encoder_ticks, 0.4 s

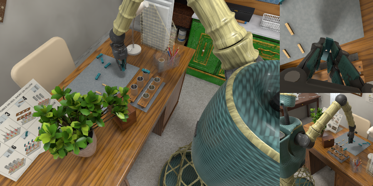R joints 137 15 -8 108 -12 -27 42, 688 -397 135, 0 0 -100, -74 -67 0, 15. Torso joints 646. Base. Camera 296 335 942, 21 -56 -80, -95 -32 -3
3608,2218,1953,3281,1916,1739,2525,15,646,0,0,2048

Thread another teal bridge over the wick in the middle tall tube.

3688,2225,1960,3389,1825,1757,2426,0,646,0,0,2048
